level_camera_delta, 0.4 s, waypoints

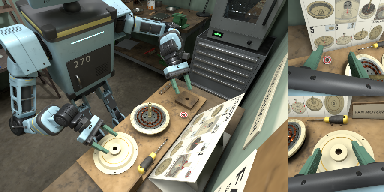R -155 601 343, 77 58 -25, -31 1 -95, 73. L 178 497 556, 32 65 -69, -91 -1 -42, 60. Base. Camera 694, -1 69 72, 100 2 0

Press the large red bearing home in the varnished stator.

L510621501498498500500 B500500500
